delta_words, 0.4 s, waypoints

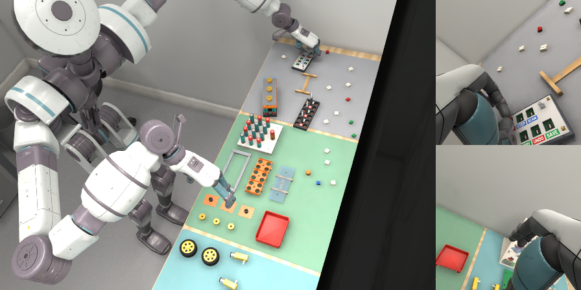R -181 1149 641, 0 100 0, 84 0 -54, 119, tips 21 -14 152, 30 130 154, 6 130 155. L 224 1533 1531, 12 99 7, -91 8 41, 0, tips 24 -47 133, 27 -69 135, 9 -55 78. Base. Camera 1558, -11 82 57, 99 14 0

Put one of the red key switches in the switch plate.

R right 0 L down 16 tipaway 2 tipleft 3t503482490i503517490m500500502 B500500500
